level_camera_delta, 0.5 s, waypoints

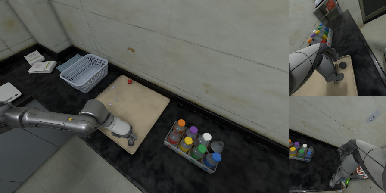R 275 264 -76, 0 100 0, 81 0 58, 104, tips 9 -10 133, 25 112 135, 7 113 135, -11 113 131. L -121 650 224, 0 100 0, -97 0 26, 49, tips 13 -18 134, 26 -83 135, 7 -83 135, -11 -43 71. Base. Camera 1470, -2 80 60, 100 3 0

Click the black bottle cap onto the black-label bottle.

R500500500500500500500 L495519501t500500500m500500500r500499499
